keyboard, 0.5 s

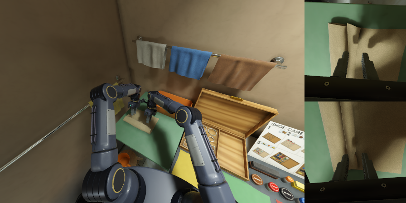R -28 686 465, -17 95 -28, 48 32 82, 25. L -159 685 540, -16 95 -28, 48 32 82, 25. Base. Head 15 45. Camera 735, 0 71 70, 100 0 0

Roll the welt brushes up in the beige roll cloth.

R> d32 r38 s30 i11 l6 z35 L> d7 r28 s19 i6 l4 z35
